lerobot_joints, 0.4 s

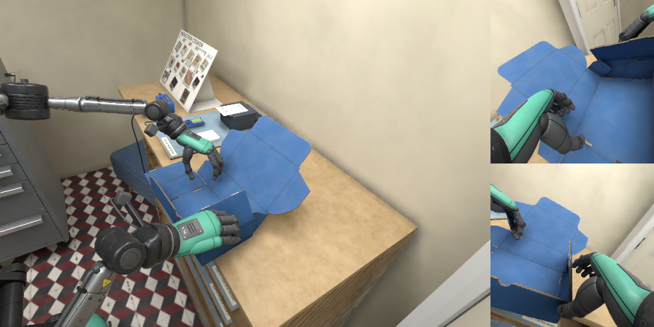R joints 14 16 -20 120 -1 -62 34, 545 -109 884, 39 18 -90, 92 -5 39, 78, tips 15 2 125, 21 98 125, 4 92 125, -12 89 122, -28 91 109. L joints 66 40 -63 79 82 -46 -5, 622 107 866, -1 -26 -96, -81 57 -15, 52, tips 15 -13 124, 21 -81 125, 4 -81 125, -12 -81 122, -28 -83 110. Torso joints 240. Base. Camera 394 -428 1366, 45 65 -61, 85 -52 7
{"right_j1.pos": 14.3, "right_j2.pos": 16.1, "right_j3.pos": -20.4, "right_j4.pos": 120.0, "right_j5.pos": -1.5, "right_j6.pos": -62.4, "right_j7.pos": 34.2, "right_grip.pos": 82, "right_thumb_x.pos": 15.2, "right_thumb_y.pos": 1.7, "right_thumb_z.pos": 124.9, "right_index_x.pos": 20.5, "right_index_y.pos": 97.7, "right_index_z.pos": 125.1, "right_middle_x.pos": 3.9, "right_middle_y.pos": 92.3, "right_middle_z.pos": 125.2, "right_ring_x.pos": -12.5, "right_ring_y.pos": 88.9, "right_ring_z.pos": 121.7, "right_little_x.pos": -28.0, "right_little_y.pos": 90.8, "right_little_z.pos": 108.7, "left_j1.pos": 65.5, "left_j2.pos": 39.8, "left_j3.pos": -62.6, "left_j4.pos": 79.2, "left_j5.pos": 81.8, "left_j6.pos": -45.9, "left_j7.pos": -5.2, "left_grip.pos": 55, "left_thumb_x.pos": 15.3, "left_thumb_y.pos": -13.3, "left_thumb_z.pos": 124.1, "left_index_x.pos": 20.9, "left_index_y.pos": -80.7, "left_index_z.pos": 125.4, "left_middle_x.pos": 4.2, "left_middle_y.pos": -80.6, "left_middle_z.pos": 125.1, "left_ring_x.pos": -12.2, "left_ring_y.pos": -81.2, "left_ring_z.pos": 121.6, "left_little_x.pos": -27.7, "left_little_y.pos": -82.8, "left_little_z.pos": 109.6, "t1.pos": 240.4, "forward.pos": 0.0, "left.pos": 0.0, "turn_left.pos": 0.0}

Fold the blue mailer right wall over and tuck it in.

{"right_j1.pos": 14.3, "right_j2.pos": 16.1, "right_j3.pos": -20.5, "right_j4.pos": 119.9, "right_j5.pos": -1.3, "right_j6.pos": -62.4, "right_j7.pos": 34.1, "right_grip.pos": 81, "right_thumb_x.pos": 15.2, "right_thumb_y.pos": 0.7, "right_thumb_z.pos": 123.9, "right_index_x.pos": 20.5, "right_index_y.pos": 94.7, "right_index_z.pos": 125.1, "right_middle_x.pos": 3.8, "right_middle_y.pos": 92.5, "right_middle_z.pos": 125.2, "right_ring_x.pos": -12.5, "right_ring_y.pos": 89.2, "right_ring_z.pos": 121.9, "right_little_x.pos": -27.0, "right_little_y.pos": 90.8, "right_little_z.pos": 108.7, "left_j1.pos": 65.4, "left_j2.pos": 42.3, "left_j3.pos": -60.7, "left_j4.pos": 80.1, "left_j5.pos": 78.6, "left_j6.pos": -46.0, "left_j7.pos": 14.0, "left_grip.pos": 35, "left_thumb_x.pos": 15.3, "left_thumb_y.pos": -29.0, "left_thumb_z.pos": 122.2, "left_index_x.pos": 20.9, "left_index_y.pos": -71.5, "left_index_z.pos": 124.4, "left_middle_x.pos": 4.3, "left_middle_y.pos": -75.4, "left_middle_z.pos": 124.1, "left_ring_x.pos": -12.1, "left_ring_y.pos": -77.0, "left_ring_z.pos": 121.6, "left_little_x.pos": -27.7, "left_little_y.pos": -80.3, "left_little_z.pos": 109.6, "t1.pos": 240.3, "forward.pos": -0.1, "left.pos": 0.0, "turn_left.pos": 0.0}
